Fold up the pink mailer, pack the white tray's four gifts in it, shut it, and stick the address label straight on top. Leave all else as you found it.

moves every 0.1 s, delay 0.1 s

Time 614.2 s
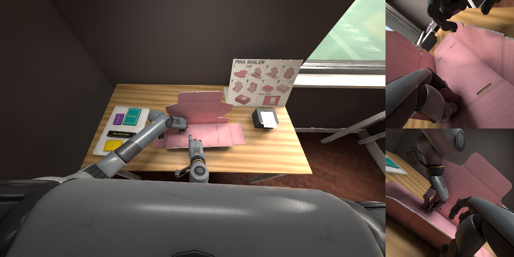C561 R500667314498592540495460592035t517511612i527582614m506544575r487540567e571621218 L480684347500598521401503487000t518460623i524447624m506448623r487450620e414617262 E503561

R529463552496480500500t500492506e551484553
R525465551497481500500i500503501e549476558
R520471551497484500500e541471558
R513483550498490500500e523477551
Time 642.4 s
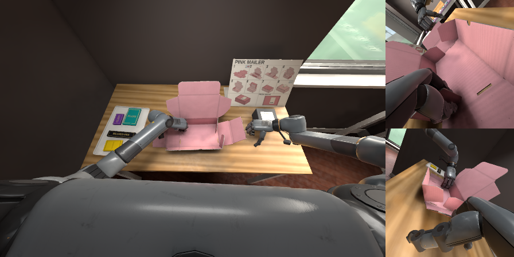C561 R578674332474597503410475536015t573502610i523532595m506535594r488532590e618571265 L479685347500598521401502487000t518461623i524447624m506448623r487450620e413617262 E503561

R486530502t500498500
R479517502t500499500
R474508502
R471503501
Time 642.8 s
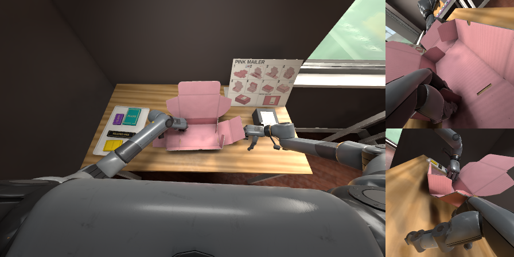C561 R572684332474597504411475538017t574500610i523532595m506535594r488532590e614580266 L479684347500598521401502487000t518461623i524447624m506448623r487450620e413617262 E503561

R471498501502502500500i500501501
R474495500504505500500
R479491497508509500500
R483486495511513501500
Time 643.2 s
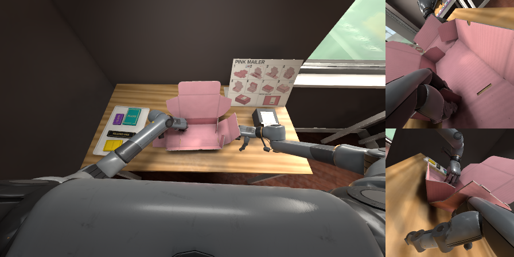C561 R560682331475596509413473541017t574500610i523533596m506535594r488532590e615581264 L479684347500598521401502487000t518461623i524447624m506448623r487450620e413617262 E503561

R483483494513515501500
R482481495513515500500i500499499
R480481496512514500500
R478482497511514501500i500499499
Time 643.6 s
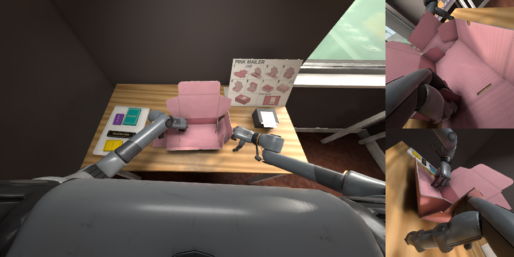C561 R554676329477593528422465551017t574500610i523532595m506535594r488532590e617585244 L479684347500598521401502487000t518461623i524447624m506448623r487450620e413617262 E503561

R476484498511513502500
R476486499510512503500i500500501
R476490501507509503500i500501502
R477493504504506502500i500502502
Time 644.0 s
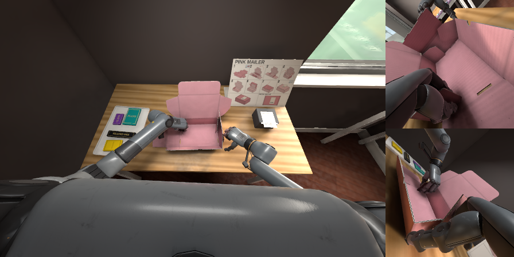C561 R545668327481587546433455559016t574500610i523531594m506535594r488532590e606600221 L479684347500598521401502487000t518461623i524447624m506448623r487450620e413617262 E503561

R481497510502503502500i500503502
R485500515t501503500i500503501
R491503518t501506501
R493504518t500509501i500501499
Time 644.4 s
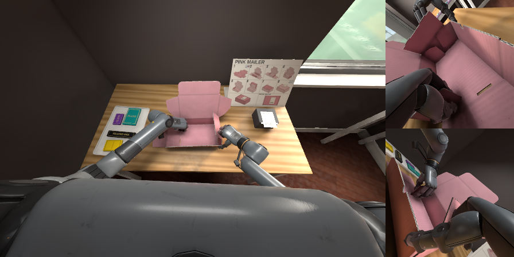C561 R537665330482584550438450560019t574499610i523533596m506535594r488532590e598607218 L479684347500598521401502487000t518461623i524447624m506448623r487450620e413617262 E503561

R490504516500500501500i500501500
R487505512t498504501i500500501
R483506508499500501500t497503502i500499503
R480507506499499501500
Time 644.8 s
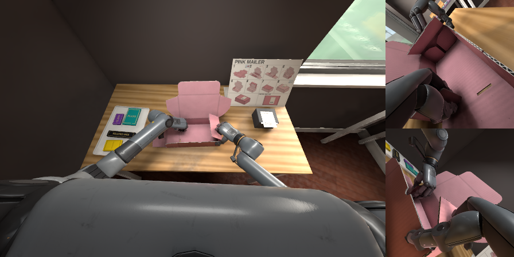C561 R533666335481584550438450560016t575501610i523532593m506535594r488532590e596610223 L479684347499598521401502487000t518461623i524447624m506448623r487450620e413617262 E503561

R480509506499498501500
R482511505498498502500
R485514505497497503500
R488516504497496502500
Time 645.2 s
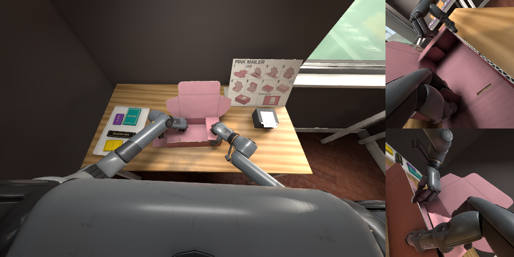C561 R526669336477585547437450559016t574500611i523530594m506535594r488532590e594612227 L479684347500598521401502487000t518461623i524447624m506448623r487450620e413617262 E503561

R493512504
hold
R499506504500500501500
hold
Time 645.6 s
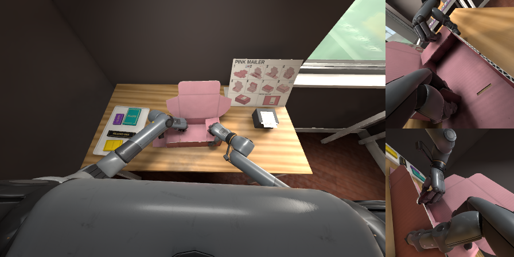C561 R523671336474586544435451558015t574500610i523530593m506535594r488532590e595612232 L479684347500598521401502487000t518460623i524447624m506448623r487450620e413617262 E503561

hold
Rt509495495i500504504
Rt514487488i500506506
Rt513483485i500507507
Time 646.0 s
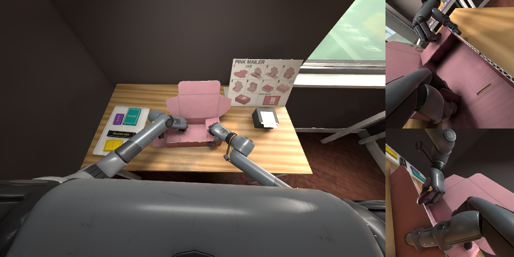C561 R523671336474586544435450558019t579497608i523531593m506535594r488532590e595612232 L479684347500598521401502487000t518460623i524447624m506448623r487450620e413617262 E503561

Rt511480479i501507508
Rt510488482i500505507
Rt511502488i500501504
Rt512512493i500496500
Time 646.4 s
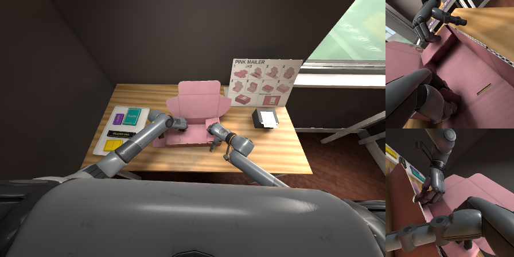C561 R523672336474586545436450558042t595477585i523537599m506535594r488532590e595612232 L479684347500598521401502487000t518460623i524447624m506448623r487450620e413617262 E503561

Rt511514493i499493497
Rt510511491i499493494
Rt509508489i500493491
Rt508506488i500495492
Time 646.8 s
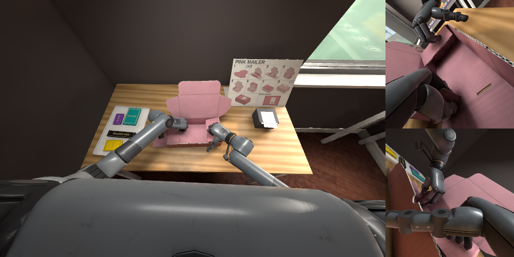C561 R523672336474586545436450558023t610493575i523531595m506535594r488532590e595613231 L480684347500598521401502487000t518460623i524447624m506448623r487450620e413617262 E503561

Rt507506487i500499495
Rt506507487i500504501
Rt506507486i501506505
R499502502499498500500t505506488i501507508
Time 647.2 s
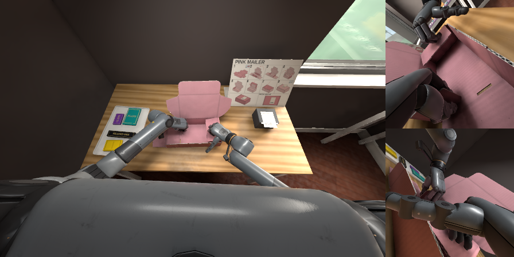C561 R523672336474586545436450558014t619502558i523530590m506535593r488532590e595613231 L479684347500598521401502487000t518460623i524447624m506448623r487450620e413617262 E503561

R498503502498491501500i501507509m500500501
R498505504497485501500i500506508
R501506505496483500500i500502505 L497520497
R501506504496482500500i500497501
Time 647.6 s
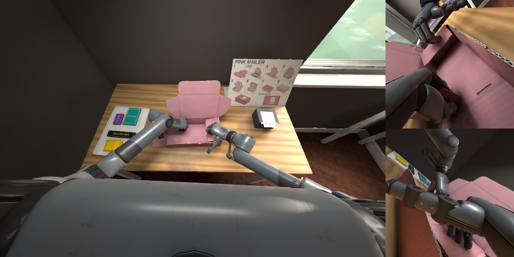C561 R522673336467587538428451549013t623507549i523537598m506535594r488532590e601607241 L479684347499598521401502487000t518460623i524447624m506448623r487450620e413617262 E503561

R501506504496482501500i499494499m500500499
R502506505496483500500i500493497
R503507506496483500500i500493494
R504507506496482500500i500494491
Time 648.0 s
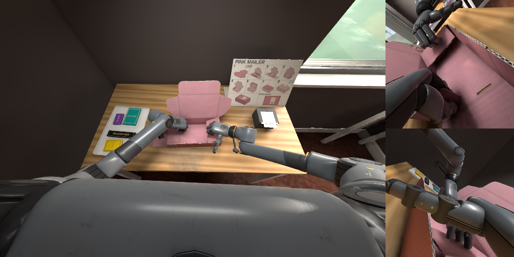C561 R521674336459588525418453532010t623507548i523532598m506535594r488532590e608594262 L480684347500598521401502487000t518460623i524447624m506448623r487450620e413617262 E503561

R505507506496482499500i500497493
R505508506496482498500i500501497
R505508507496482499500i500505502r500500501
R505509507496483499500i500506505r500500502
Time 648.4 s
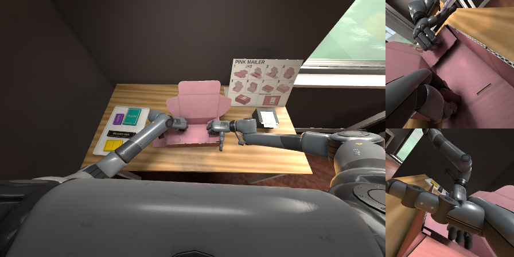C561 R522676336456589510411455512009t623507548i523530590m506535593r488532589e604587278 L480684347500598521401502487000t518460623i524447624m506448623r487450620e413617262 E503561

R505511507496486499500i500507508r500499503
R505514505497491499500i500502505
R505516504498495500500i500498500r500498503
R504516502r500498500
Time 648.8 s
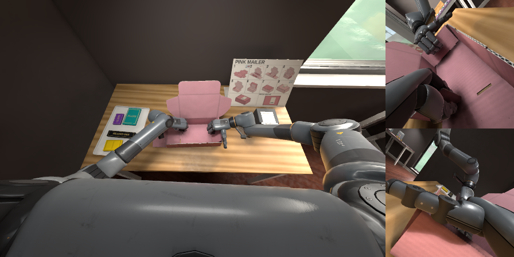C561 R524680338457590500410457498012t623507548i523536598m506535593r488532592e596586287 L480684347500598521401502487000t518460623i524447624m506448623r487450620e413617262 E503561

Rr500498497
R501505502i500499499r500498494
hold
Rr500499494
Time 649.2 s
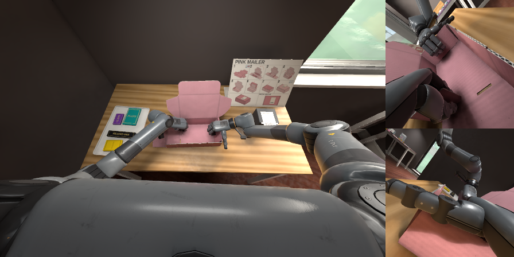C561 R524683337456590499410456497010t623507548i523533596m506535593r488532591e593589288 L480684347500598521401502487000t518460623i524447624m506448623r487450620e413617262 E503561

Rr500499495
R502502503
R504505503500500499500r500499498
R506508503500500498500r500499500
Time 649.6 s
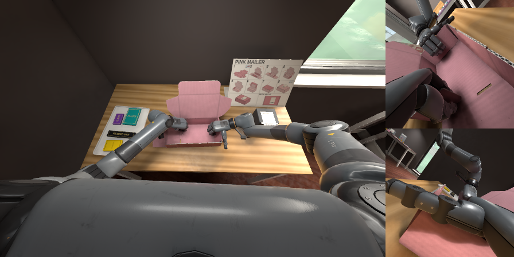C561 R524683337456590499410456497010t623507548i523533595m506535593r488532587e593589288 L480684347500598521401502487000t518460623i524447624m506448623r487450620e413617262 E503561

R506510503499501497500r500499503
R505510502499501497500r500499503
R504509502500500498500r500499503
R503509502500500498500r500499503
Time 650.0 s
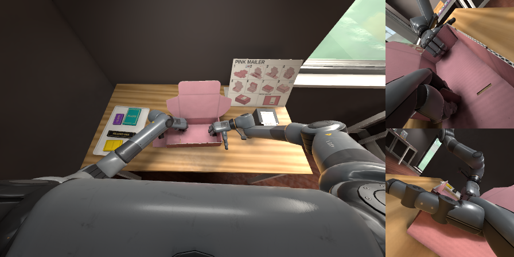C561 R527686337460592499408460497010t623507548i523533595m506535593r488532590e592590288 L480684347500598521401502487000t518460623i524447624m506448623r487450620e413617262 E503561

R501509502500500498500r500499501
R501508502500500498500r500499498
Rr500499495
R500507502r500499495
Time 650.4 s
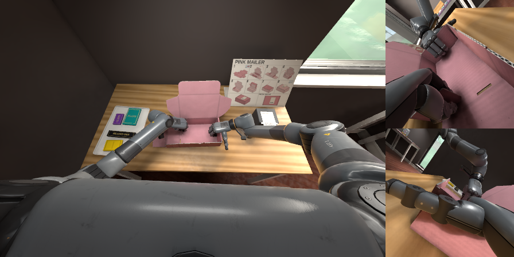C561 R527688338463593500407463497010t623507548i523533595m506535593r488532593e591590289 L479684347500598521401502487000t518460623i524447624m506448623r487450620e413617262 E503561

Rr500498494
Rr500498493
R500508502r500497493
R500510502r500496492
R500513502r500495492
R501515501r500494493
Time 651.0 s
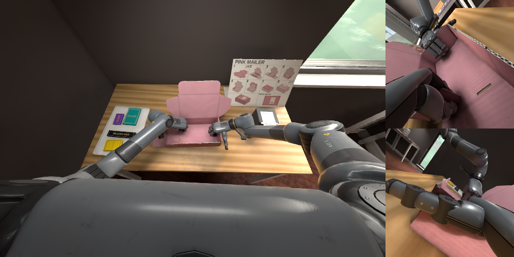C561 R527688338463593500407463496010t623507548i523533595m506535593r488533590e591590289 L479684347500598521401502487000t518460623i524447624m506448623r487450620e413617263 E503561

R501515501
R501516501r500494494 L497521497
Rr500494495
hold
R502517501r500494496
L497522497
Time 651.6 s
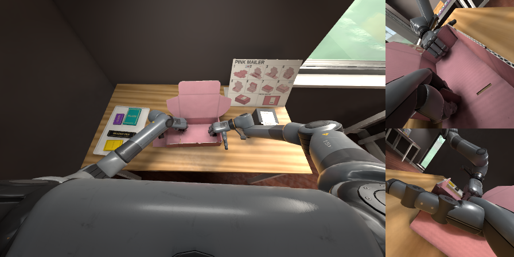C561 R527688339463593500407463496010t623507548i523533595m506535593r488532589e591591289 L480684348500598521401503487000t518460623i524447624m506448623r487450620e414617263 E503561

Rt500499500r500495496
Rr500496496
Rr500497496
Rt500503501
Rt500506503r500498496
hold
R502517501498501499500
R503517501498501498500
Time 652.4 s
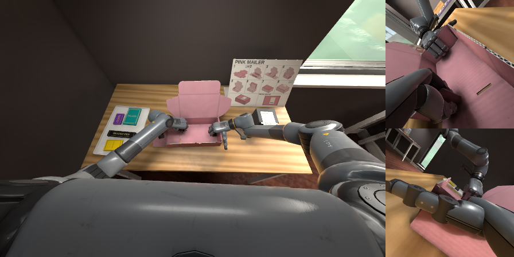C561 R527688339464593500407464496007t623510550i523533595m506535593r488532590e591590290 L480684348500598521401503487000t518460623i524447624m506448623r487450620e414617263 E503561

R504517501498501498500t500495497r500499499
Rt500491495r500497499
R503517501498501499500t499489494r500495498
Rt499493496i500499499r501494496
